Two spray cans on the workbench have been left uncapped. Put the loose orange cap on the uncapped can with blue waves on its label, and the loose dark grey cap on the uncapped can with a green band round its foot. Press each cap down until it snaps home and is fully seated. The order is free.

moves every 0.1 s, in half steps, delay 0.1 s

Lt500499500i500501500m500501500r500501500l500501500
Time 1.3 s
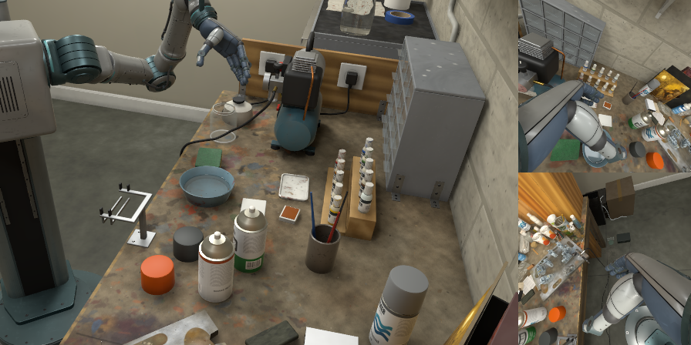C534 R382609406578562509465555424093t515490622i521603619m504605623r487605619l472601598e269578435 L488608512496553415406469485093t515510622i521397619m504395623r487394619l472398598e435646589

L498504489501502498500t500496501i500502501
L494508470503506497500t500489502i500505502m500503501r500502500l500501501
L491514443506512496500t500494501i500502501m500502500
L493522421507516492500t500485502i500506502m500505501r500502500l500501501
L493528408508518490500t500500499i500502501m500501500
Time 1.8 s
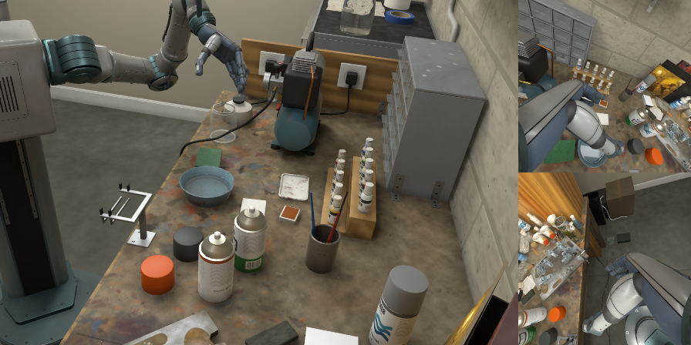C534 R382609406578562508465555424093t515490622i521603619m504605623r487605619l472601598e269578435 L487610505493555417405471489089t515502623i521400620m504397623r487396619l472399599e437645588

L491528401508520490500t500491500i500506501m500503500r500502500l500502501
L488530400508520490500t500506499i500499500m500499500e542476473
L483532402509520488500t500506498m500499499l500501500
L476532404509520488500m500501499r500502500l500501500
L469534404508520490500t500504499m500499500r500501500l500498499
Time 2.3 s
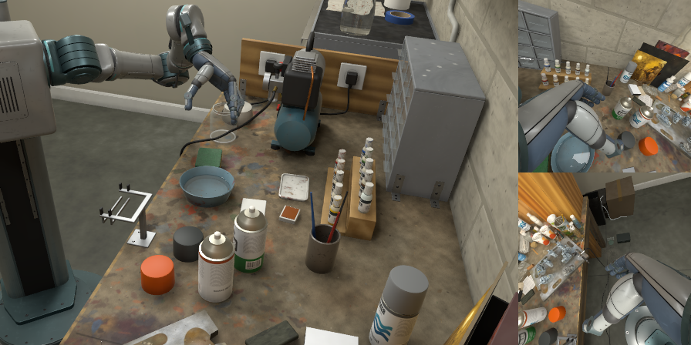C534 R383609406578562508465555424093t515490622i521603619m504605623r487605619l472601598e269578435 L484618479484563424402481505084t515500623i521403621m504399623r488399620l472402600e447639582

L466536407508520490500t500498500i500502500m500501500r500502500l500501501
L465538409508520490500t500499500i500501500m500502500r500501500l500499500
L468540407508520490500t500495501i500502501m500502500r500502500l500503502
L472542407508520490500t500485501i500508502m500507500
L479546407509520488500t500487500i500507501
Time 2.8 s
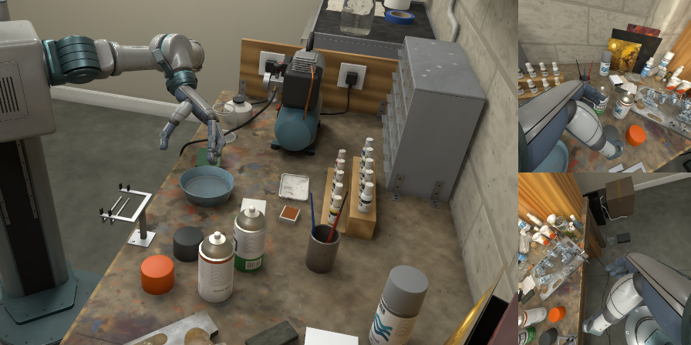C534 R382609406578562508465555424093t515490622i521603619m504605623r487605619l472601598e269578435 L474630451476572435404490525083t515500622i521404621m504401623r488402620l472402601e458626572

L481550408509520488500t500496500i500503501m500504500r500501500
L481554412508520490500t500508499i500496499m500499500
L480560414508520490500t500511499i500494499r500501500l500501500
L483568425508518490500m500498500
L487574438507514494500
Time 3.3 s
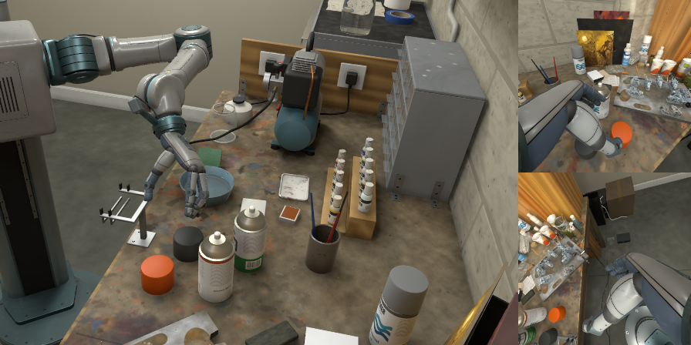C534 R382609406578562508465555424093t515490622i521603619m504605623r487605619l472601598e269578435 L469643430472579445409496541077t515497622i521406622m504405623r488403620l472404601e466610553

L490568458503508497500
L495554479
L500534494
L501512498
hold
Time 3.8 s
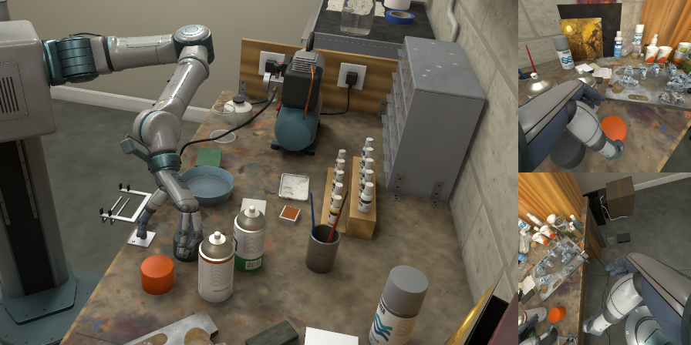C534 R383609406578562509465555424093t515490622i521603619m504605623r487605619l472601598e269578435 L467659420471582450412497547081t515500622i521404621m504404623r488403620l472405601e468607542

hold
hold
L495518492
L491538484r500503500l500497499
L488554481t500495501i500503501m500501500l500502501
L490558481t500495500i500504501m500504500r500504500l500497499
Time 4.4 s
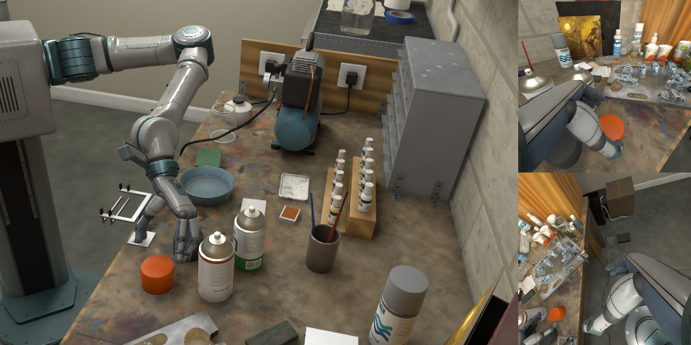C534 R382609406578562508465555424093t515490622i521603619m504605623r487605619l472601598e269578435 L466663418471581450412497547082t515501622i521404621m504404623r488404620l472404601e468607539

L493550489i500505501m500505500r500504500l500501500
L497536497t500497500i500505501m500505500r500504500
L500518500t500497500i500504501m500505500r500504500
Li500507501m500505500r500504500l500498499
L500500500t500498500i500505500m500505500r500504500
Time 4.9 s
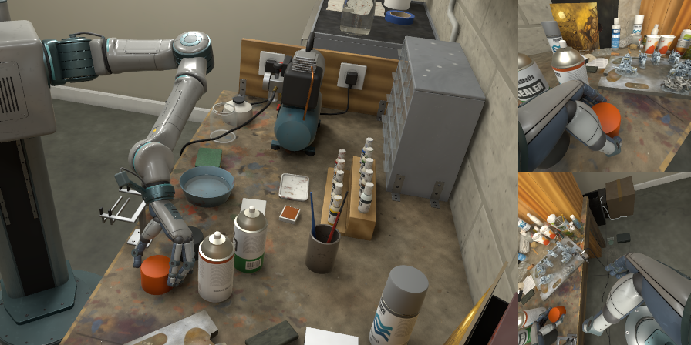C534 R383609406578562509465555424093t515490622i521603619m504605623r487605619l472601598e269578435 L464674416471581450412498547070t515495622i521411623m504410623r488410620l472404601e468609533

Lt500498500m500505500r500504500
Lt500502500i500497500m500505500r500504500l500496498
Lm500501500r500505500
Lt500495500i500504500m500501500r500506500
Lt500488499i500509500m500502499
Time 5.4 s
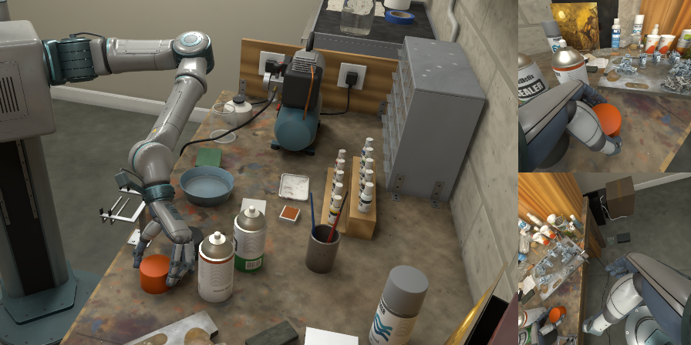C534 R382609406578562509465555424093t515490622i521603619m504605623r487605619l472601598e269578435 L464674415471581450412498547067t515495622i521412623m504416623r488416620l472400599e468609533

Lt500483499i500511500m500504499
Lm500505499
Lt500484499i499507500m500507500r500503500
hold
L500498500
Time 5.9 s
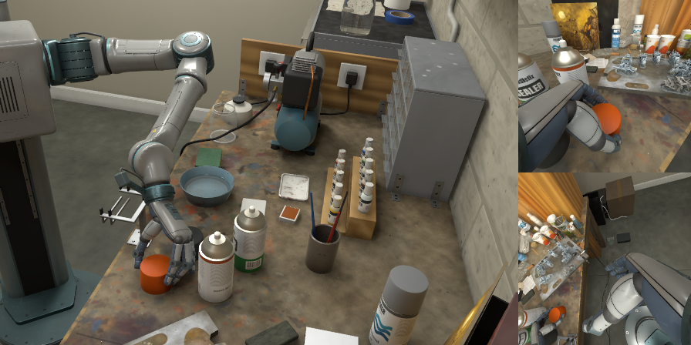C534 R382609406578562509465555424093t515490622i521603619m504605623r487605619l472601598e269578435 L464674416471581450412498547060t516492622i521418623m504416623r488419620l472399598e468609533

L500484500
L499464504
L500438513500496500500
L500422523500492500500
L503416537500488500500
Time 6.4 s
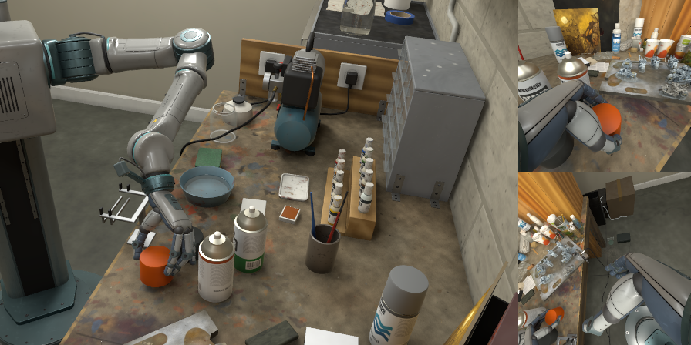C534 R383609406578562509465555424093t515490622i521603619m504605623r487605619l472601598e269578435 L464667417472581449411498546060t516492622i521418623m504416623r487419620l472399598e468607536

L507418550501486498500
L518424556501486498500
L530428558500486500500t498484498
L547436551500486500500
L564444540502486501500
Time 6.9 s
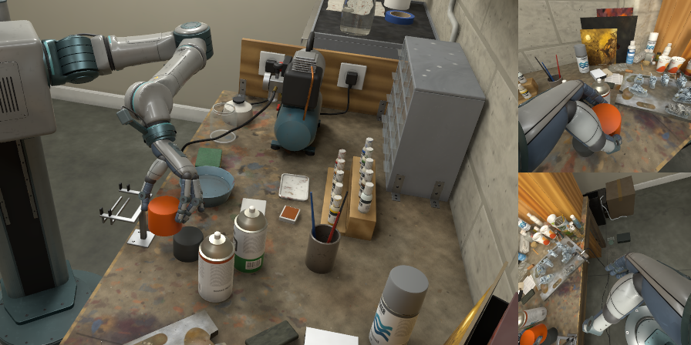C534 R382609406578562509465555424093t515490622i521603619m504605623r487605619l472601598e269578435 L467647428478581446406498535060t516492622i521418623m504416623r487419620l472399598e466607551

L573456520502488501500
L574464506500488500500
L562476495
L541486492500496500500
L521494495
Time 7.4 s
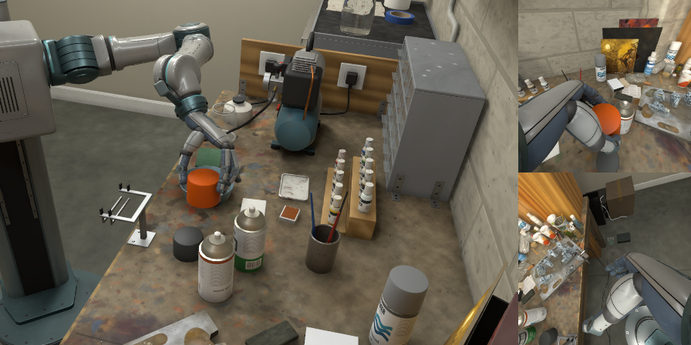C534 R383609406578562509465555424093t515490622i521603619m504605623r487605619l472601598e269578435 L486634435484581444403498524060t515492622i521418623m504416623r487419620l472399598e465608554

hold
hold
hold
hold
L503500480501500498500
L508502456e506478460
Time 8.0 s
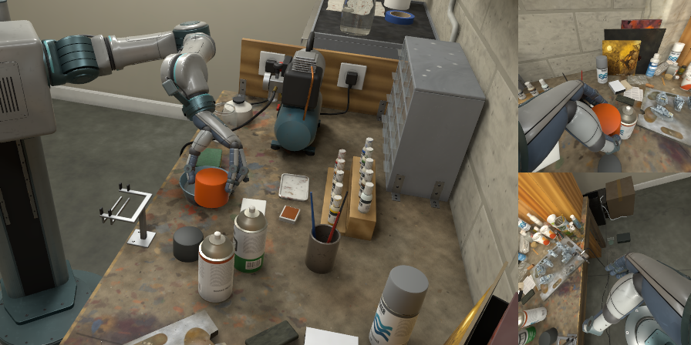C534 R382609406578562509465555424093t515490622i521603619m504605623r487605619l472601598e269578435 L489633434485581444403498523060t515492622i521418623m504416623r487419620l472399598e466607553

L513502435503500497500e507470434
L515504425503500497500
L514506426
L512512438501500498500
L508524460
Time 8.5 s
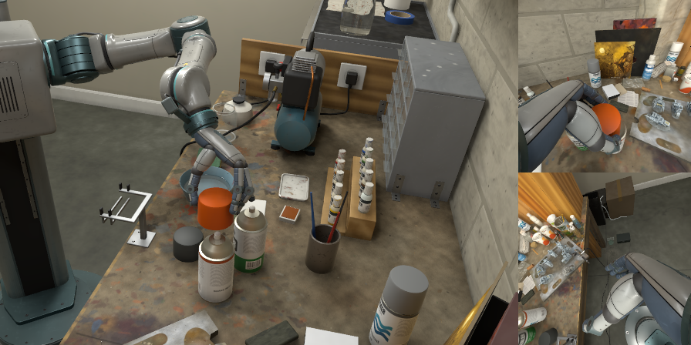C534 R383609406578562508465555424093t515490622i521603619m504605623r487605619l472601598e269578435 L492634419486583446403499524060t515492622i521418623m504416623r487419620l472399598e466599537

L505534481
L505534493
L501528498
L499524502
L499518502
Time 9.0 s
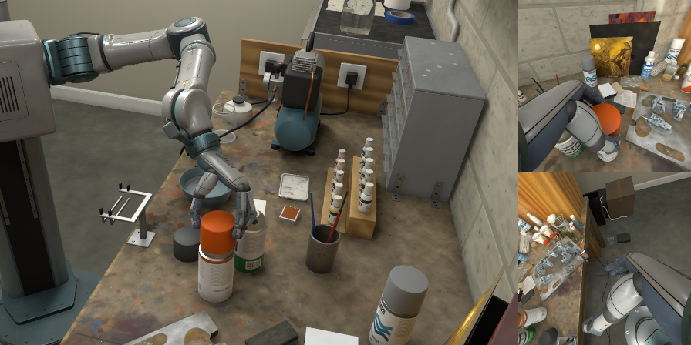C534 R383609406578562509465555424093t515490622i521603619m504605623r487605619l472601598e269578435 L494641412487583446403499523060t515492622i521418623m504416623r487419620l472399598e466599530

L500510500
hold
hold
Lt500479498i500509500m500508499r500504499
L502502501t502464492i500518499m501512498r501506499l500501501
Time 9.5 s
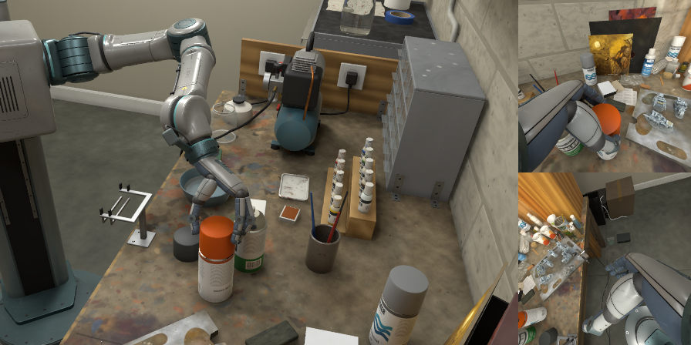C534 R382609406578562509465555424093t515490622i521603619m504605623r487605619l472601598e269578435 L493644412487583446403499523060t515492622i521418623m504416623r487419620l472399598e467600530

L502508501t504451484i500525496m501516496r501508499
L500512500m501516496l500502501
L500518500t503450483i499526496m500517496r500508499
L501522498501500498500t501451483
L498528499499500496500m501518496r501508499
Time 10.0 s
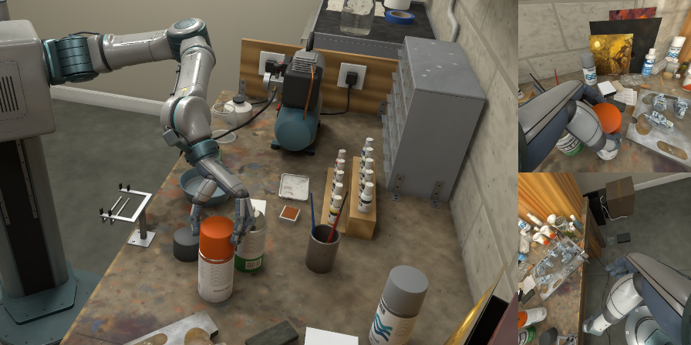C534 R382609407578562508465555424093t515490622i521603619m504605623r487605619l472601598e269578435 L493645412487583445403500523057t519491623i522420623m504417623r487420619l472401600e467600531

L496530499500500494500
L499532497501500496500t501451482i498528495m501516497r501507500
L501532498
L501532498503500503500
L502530494504500506500
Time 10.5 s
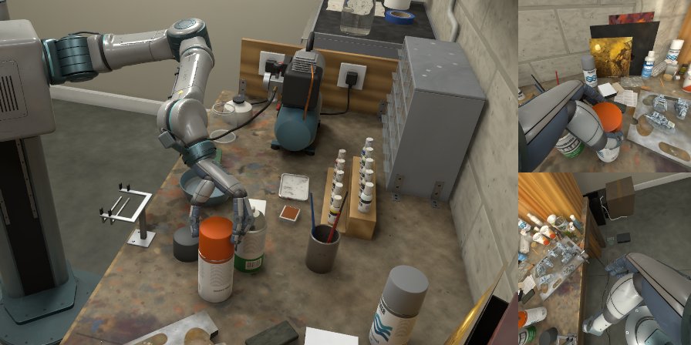C534 R382609407578562508465555424093t515490622i521603619m504605623r487605619l472601598e269578435 L493645412490582444403504524057t522489623i522418623m504417623r488421619l472401600e467600531

L502530494
L502530494503498503500
hold
hold
L501522496
L501512496
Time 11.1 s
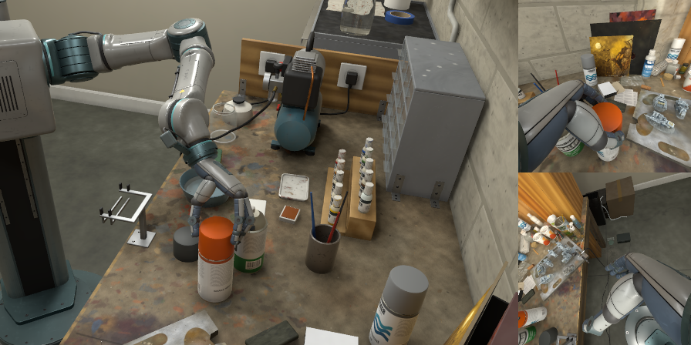C534 R382609407578562508465555424093t515490622i521603619m504605623r487605619l472601598e269578435 L493645412489582444403502523057t522490623i522419623m504417623r488421619l472401600e467600531

L502500494
L501492496
L499484497
L498480499e501502503
L500484500
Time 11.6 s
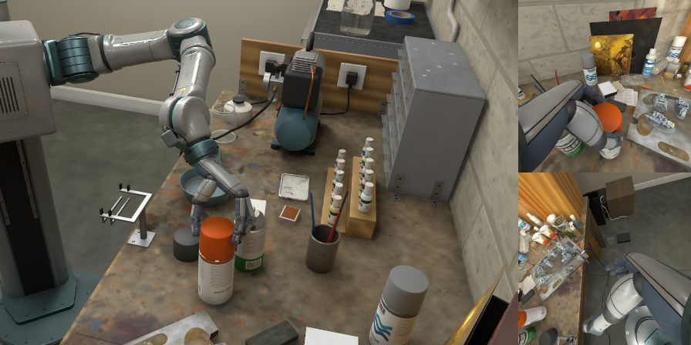C534 R383610406578562509465555424093t515490622i521603619m504605623r487605619l472601598e269578435 L494644412488583446403501523057t520490623i521419623m503417623r487421620l472401600e466599531

hold
hold
Lt502451481r501508499
hold
hold
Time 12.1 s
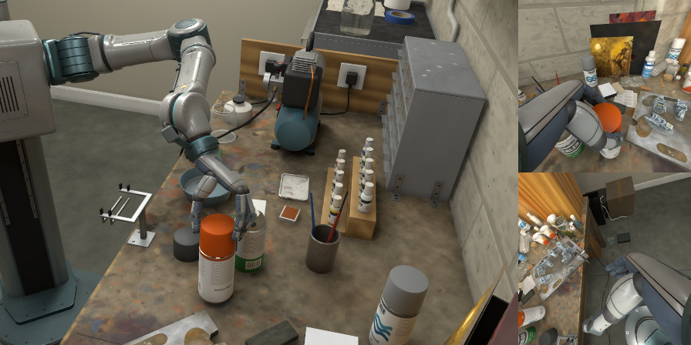C534 R383609406578562509465555424093t515490622i521603619m504605623r487605619l472601598e269578435 L494642412488583446403501523057t520490623i521419623m503417623r487421620l472401600e467600531

hold
hold
L499504502
L499510502
L499512502
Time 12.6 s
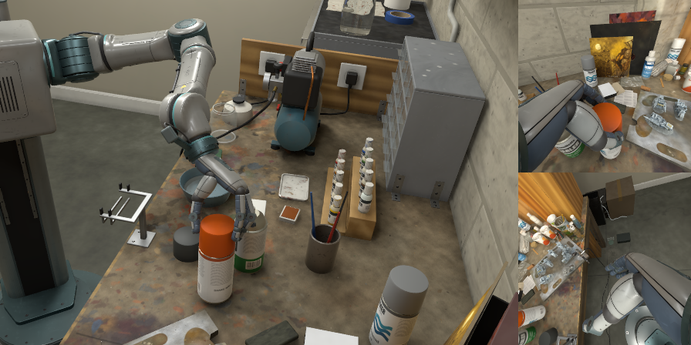C534 R383609406578562509465555424093t515490622i521603619m504605623r487605619l472601598e269578435 L494643412488583445403501523057t521490623i521419623m503417623r487421620l472401600e467600531

L500510500t500462490i499521498m501513498r500506499
L500506500t500486499i500507500m500504500r500502500
Lt500501500i500499500m500499500r500499500
Lt500503500i500497500m500497500r500496500
Lt500504500i500495500m500495500r500494500
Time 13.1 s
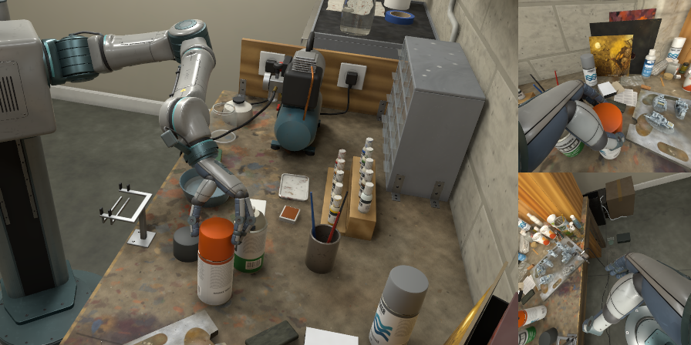C534 R382609406578562509465555424093t515490622i521603619m504605623r487605619l472601598e269578435 L494644412488583445403501523061t522492623i522418623m503416623r487420620l472401600e467600531

Lt496506499i500490499m500491500r500488500l500499500
Lt494504499i499491499m501495500l500498499
Lt495501499i499495499
Lt497499500i499500500
Lt498499500r501500500l500502501
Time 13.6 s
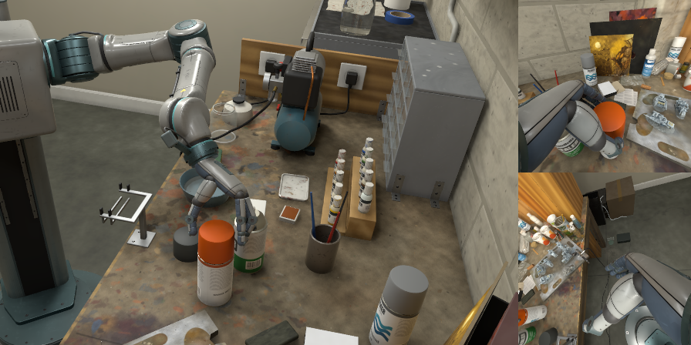C534 R382609406578562509465555424093t515490622i521603619m504605623r487605619l472601598e269578435 L494645412488583445403501523074t517497622i521407622m504408623r487408620l472399599e467600531

Ll500504502
Ll500506503
Ll500505503
L499496502t500505500i501496499m500495500r500495500l500502501
L497480509
L492464521t500504500
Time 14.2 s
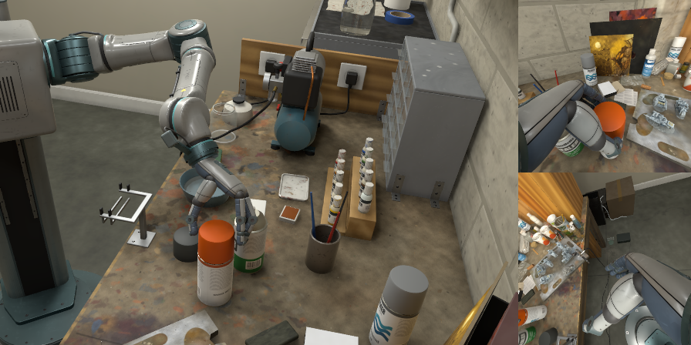C534 R382609406578562509465555424093t515490622i521603619m504605623r487605619l472601598e269578435 L494645412488583445403501523073t515497622i521409622m504409623r488408620l472405602e467600531

L481456546500498500500
L468458569499494502500
L456480584499492504500
L451510588501492503500
L453542583501492503500
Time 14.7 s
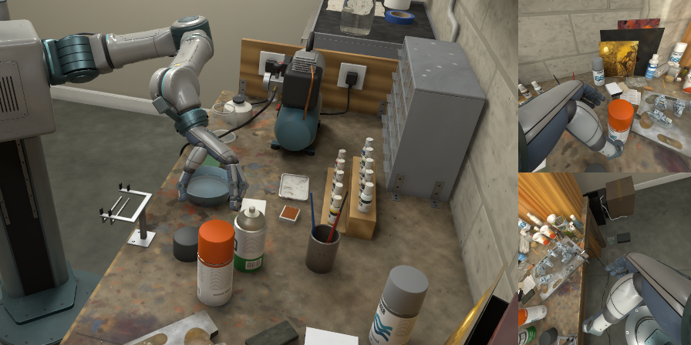C534 R382609406578562509465555424093t515490622i521603619m504605623r487605619l472601598e269578435 L487635426489582444402500519082t515501622i521405621m504404623r488403620l472405602e466602545

L460566568501492503500
L471586549501492503500
L480592531501492504500
L490576516
L496552505500498500500
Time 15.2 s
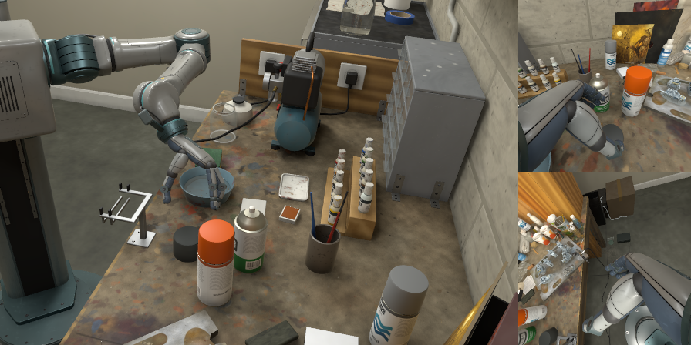C534 R382609406578562509465555424093t515490622i521603619m504605623r487605619l472601598e269578435 L477653442492582444401498511082t515501622i521405621m504404623r488403620l472405602e464614559

L497528501500498500500
hold
L500502500
hold
hold
hold
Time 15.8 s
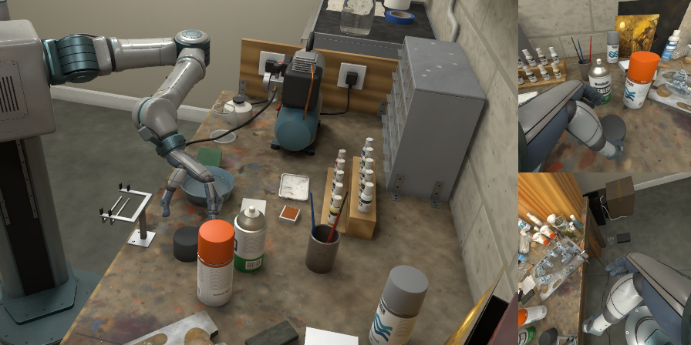C534 R382609406578562509465555424093t515490622i521603619m504605623r487605619l472601598e269578435 L477660443493582443401498510082t515501622i521405621m504404623r488403620l472405602e464615559

L499516491
L497534484t500498500i500502501m500503500r500502500l500502501
L498548482
L499552485t500495500i500514502m500505500r500504500l500504502
L500544489i500503501m500505500r500504500l500504502
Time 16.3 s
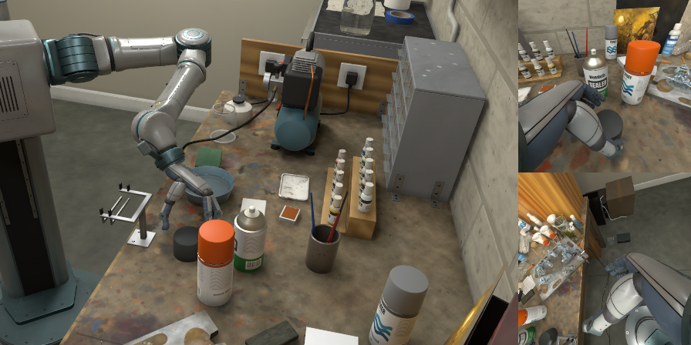C534 R382609406578562508465555424093t515490622i521603619m504605623r487605619l472601598e269578435 L477668440493582444401498510078t515499622i521406622m504406623r488405620l472406602e466613555

L499534496t500496500i500504501m500505500r500504500l500504502
L498518499t500497500i500504500m500505500r500504500l500504501
Lt500497500i500505500m500505500r500504500l500504501
L500502500t500497500m500505500r500504500
Lt500496500i500504500m500505500r500504500l500499500
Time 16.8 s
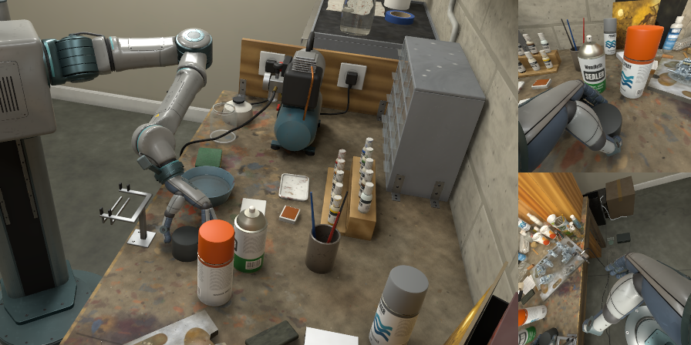C534 R382609406578562509465555424093t515490622i521603619m504605623r487605619l472601598e269578435 L476674439493582443401498510065t515494622i521416623m504414623r488411620l472413605e467613552

L500500500t499502500i499500500m500505500r500504500
Lt499497500i499503500m500501500r500508500l500506502
Lt500490499i500505500m500501499l501508502
Lt501483499i500508500m500502500
Li500508500m500504499
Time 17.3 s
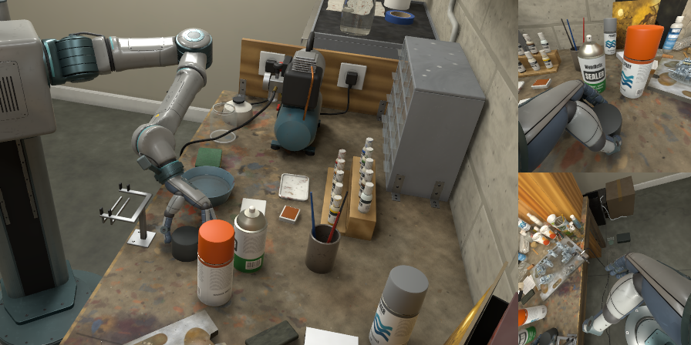C534 R382609406578562509465555424093t515490622i521603619m504605623r487605619l472601598e269578435 L476674439493582443401498510061t516492622i521418623m504415623r488419620l472418606e467612552

Lt500484498i499510499m500508499l500503501
Li499510500
Lt499484498r500503499
L500498500
L502484501
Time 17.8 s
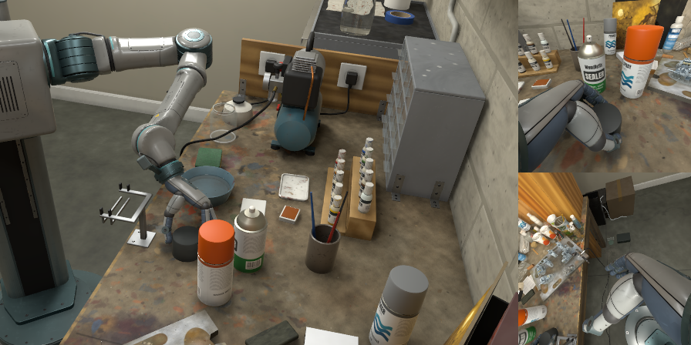C534 R382609406578562509465555424093t515490622i521603619m504605623r487605619l472601598e269578435 L476674439493582444400498510059t516491623i521418623m504416623r487419619l473422607e467612552

L506464502
L512440507500494500500
L520424514500488500500
L529416519500486500500
L538416525500484500500
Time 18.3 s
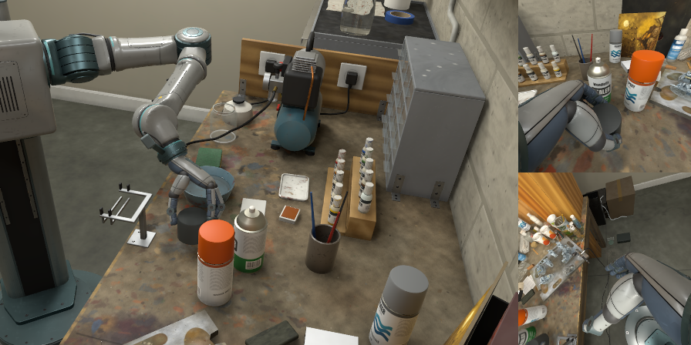C534 R382609406578562509465555424093t515490622i521603619m504605623r487605619l472601598e269578435 L480660441496582443400498504060t516491623i521418623m504416623r487419619l473422607e466613555

L543418528500484500500
L547422530500484500500t498484497
L547428528500484500500
L545434527500486500500
L537450522501492498500
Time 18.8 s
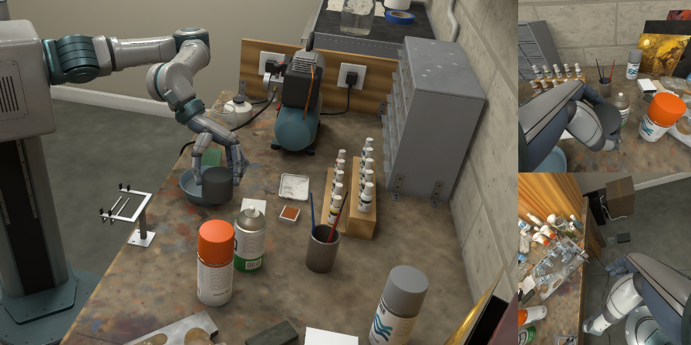C534 R382609406578562509465555424093t515490622i521603619m504605623r487605619l472601598e269578435 L492639449504582443401497489059t516491623i521418623m504416623r487419619l473422607e464613560

L524468515501496498500
L512486507
hold
hold
L500500500
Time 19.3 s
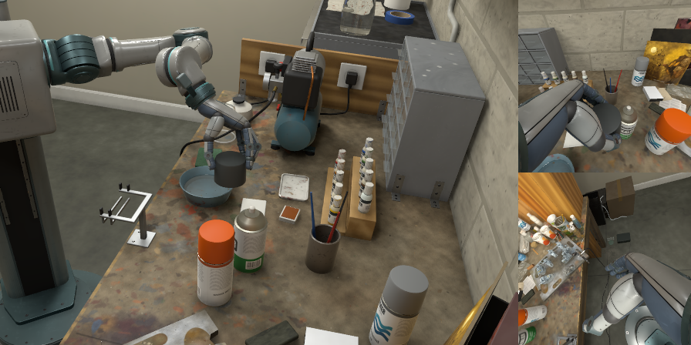C534 R382609406578562509465555424093t515490622i521603619m504605623r487605619l472601598e269578435 L497633452506582443401498486059t516491623i521418623m504416623r487419619l473422607e464613561

hold
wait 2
L511500483
L522500463502500501500
L534502447504500499500e512462449
L541504434t497485497m501507499r501503500
